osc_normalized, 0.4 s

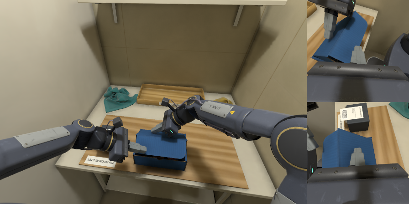R 452 126 167, -6 69 -72, 100 8 0, 0. L 336 142 187, 33 -75 -57, -91 -41 0, 0. Base. Camera 54 24 663, 75 20 -63, 26 -97 0

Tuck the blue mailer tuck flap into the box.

[-0.007, 0.002, -0.010, 0.000, 0.000, 0.000, 1.00, 0.068, 0.010, -0.161, 0.000, 0.000, 0.000, 0.99, 0.000, 0.000, 0.000]
